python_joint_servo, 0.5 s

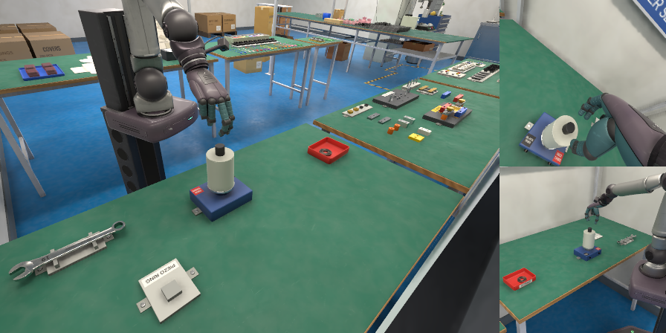R joints 38 2 10 108 5 32 -9, 477 -189 248, 0 -1 -100, 93 -37 1, 47, tips 15 16 124, 24 77 125, 6 78 126, -10 40 65, -22 39 59. Torso joints 611. Base. Camera 810 -679 542, -35 74 -58, 89 46 4
arm.servo_j([0.657, 0.043, 0.179, 1.884, 0.089, 0.565, -0.157])
arm.gripper.move(0.047)
arm.move_thumb(0.015, 0.016, 0.124)
arm.move_index(0.024, 0.077, 0.125)
arm.move_middle(0.006, 0.078, 0.126)
arm.move_ring(-0.010, 0.040, 0.065)
arm.move_little(-0.022, 0.039, 0.059)
torso.move(0.611)
base.move(0.000, 0.000, 0.000)

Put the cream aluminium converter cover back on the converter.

arm.servo_j([0.666, -0.093, 0.159, 1.882, 0.129, 0.707, -0.191])
arm.move_middle(0.006, 0.078, 0.125)
arm.move_ring(-0.010, 0.041, 0.066)
arm.move_little(-0.021, 0.038, 0.059)
base.move(0.000, 0.000, -0.001)
